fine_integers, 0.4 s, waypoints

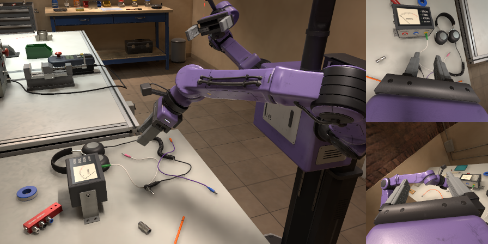R 378 -62 447, 61 79 -7, 73 -60 -32, 94. L 581 40 190, 56 -29 -77, -25 -95 18, 38. Base. Camera 692 800 610, -25 -86 -45, -96 27 2
37785,-6176,44670,-17786,-5330,-14001,9400,58120,4042,19023,27297,-2591,9124,3799,0,0,0

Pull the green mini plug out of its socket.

37795,-6188,44663,-17772,-5341,-13995,9400,66380,-806,12780,30736,1523,7228,2999,-2,-1,0
